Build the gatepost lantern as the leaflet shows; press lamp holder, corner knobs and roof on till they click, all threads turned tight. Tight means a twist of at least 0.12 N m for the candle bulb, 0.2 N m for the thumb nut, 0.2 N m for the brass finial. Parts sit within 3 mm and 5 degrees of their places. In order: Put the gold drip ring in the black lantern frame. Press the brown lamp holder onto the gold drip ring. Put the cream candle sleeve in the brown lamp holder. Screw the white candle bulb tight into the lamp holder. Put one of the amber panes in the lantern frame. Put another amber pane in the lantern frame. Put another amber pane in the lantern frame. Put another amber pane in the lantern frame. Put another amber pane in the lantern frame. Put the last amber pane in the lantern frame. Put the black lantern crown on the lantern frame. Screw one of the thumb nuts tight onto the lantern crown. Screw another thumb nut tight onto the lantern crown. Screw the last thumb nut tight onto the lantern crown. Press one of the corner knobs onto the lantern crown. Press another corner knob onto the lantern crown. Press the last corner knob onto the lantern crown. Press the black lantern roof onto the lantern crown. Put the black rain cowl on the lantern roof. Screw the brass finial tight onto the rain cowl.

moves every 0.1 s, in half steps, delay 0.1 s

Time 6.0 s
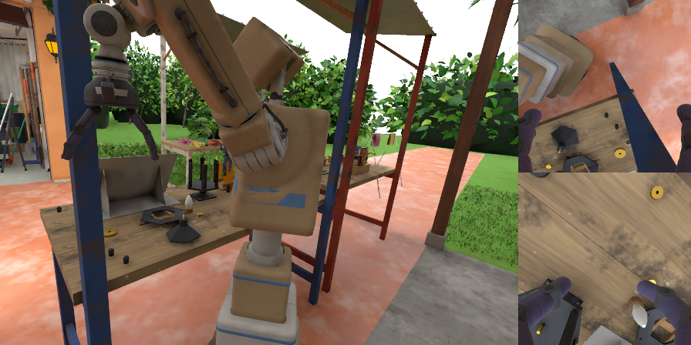C514 R466581555500600500489500401068t500457646i500542647e511501579 L432532377500600500412500452126t500579644i500426647e471464337

B512505578
B512505581
B513505583
B513505582
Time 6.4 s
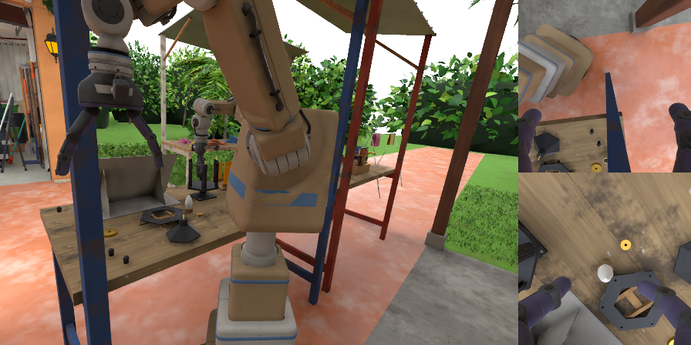C514 R435581537500600500513500401068t500457646i500542647e472501571 L444532356500600500426500433126t500575646i500426647e491464327

B513506583
B513506583
B512505579
B512505578
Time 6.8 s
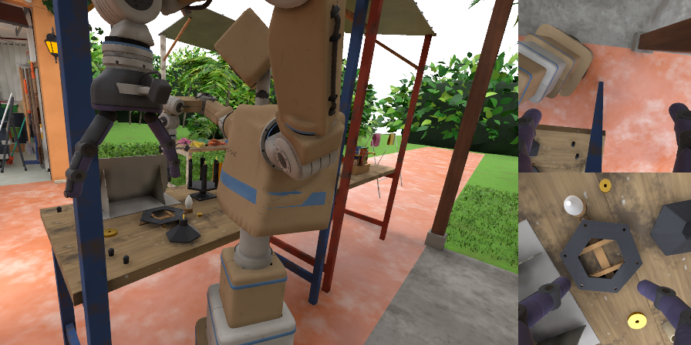C514 R408581511500600500537500407068t500457646i500542647e436501554 L461532339500600500445500417126t500575646i500426647e513464321

B512504573
B511504568
B510504563
B509504559
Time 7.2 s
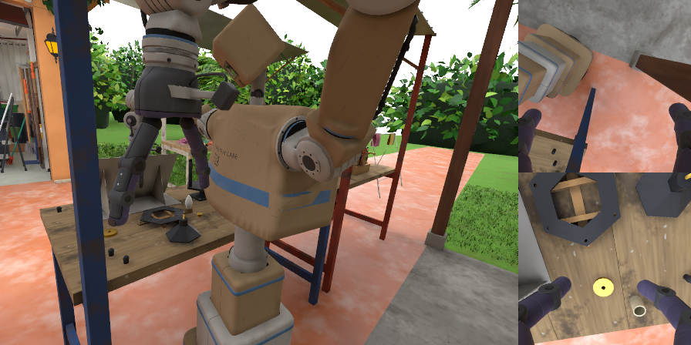C514 R389581483500600500556500417068t500457646i500542647e407501531 L479532327500600500464500407126t500575646i500426647e534464321

B508503551
B507502543
B506502537
B504502528
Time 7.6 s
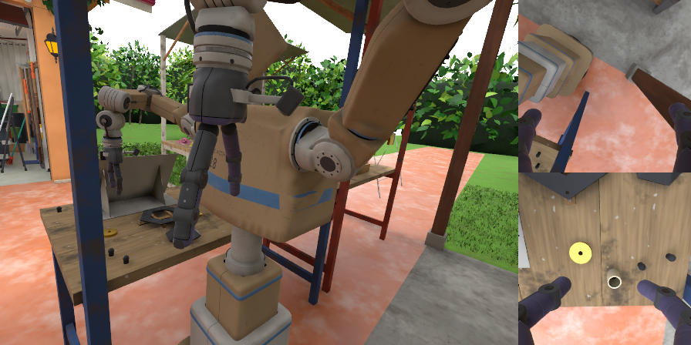C514 R380581461500600500569500427068t500457646i500542647e390501511 L494532321500600500480500402126t500575646i500426647e549464324

B503501520
B502501513
hold
hold
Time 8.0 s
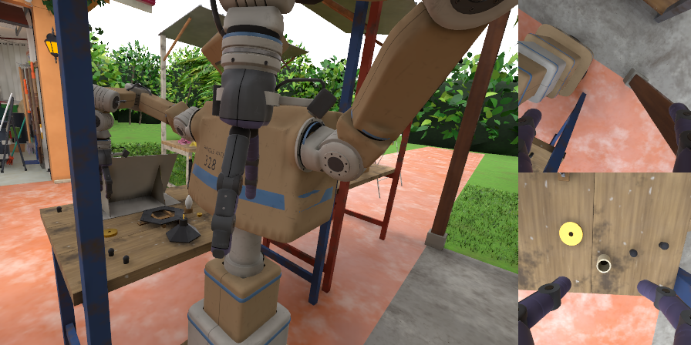C514 R377581451500600500573500432068t500457646i500542647e384501502 L500532319500600500486500401126t500575646i500426647e555464326

hold
R490520517
R478548533
R471576549
